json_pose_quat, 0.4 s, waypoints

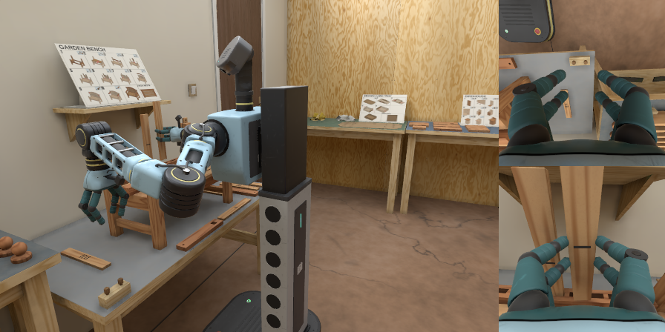R 599 -113 400, 100 9 -1, 9 -99 4, 33, tips 19 -24 130, 19 25 131, -19 25 131, -19 -25 131. L 215 470 295, 0 0 -100, 0 100 0, 43, tips 18 30 131, 19 -30 131, -19 -30 131, -19 30 131. Base. Camera -541 947 648, 50 -82 -27, -86 -52 -3
{"right": {"position": [0.599, -0.113, 0.400], "rotation": [0.020, -0.708, -0.047, -0.704], "gripper": 0.033, "thumb": [0.019, -0.024, 0.130], "index": [0.019, 0.025, 0.131], "middle": [-0.019, 0.025, 0.131], "ring": [-0.019, -0.025, 0.131]}, "left": {"position": [0.215, 0.470, 0.295], "rotation": [0.001, 0.002, -1.000, 0.000], "gripper": 0.043, "thumb": [0.018, 0.030, 0.131], "index": [0.019, -0.030, 0.131], "middle": [-0.019, -0.030, 0.131], "ring": [-0.019, 0.030, 0.131]}, "base": [0.000, 0.000, 0.000]}

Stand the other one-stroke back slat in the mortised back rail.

{"right": {"position": [0.625, -0.098, 0.384], "rotation": [0.018, -0.708, -0.028, -0.706], "gripper": 0.019, "thumb": [0.019, -0.005, 0.123], "index": [0.019, -0.006, 0.117], "middle": [-0.019, -0.006, 0.117], "ring": [-0.019, 0.004, 0.118]}, "left": {"position": [0.215, 0.469, 0.296], "gripper": 0.044, "thumb": [0.018, 0.029, 0.131], "ring": [-0.019, 0.029, 0.131]}}
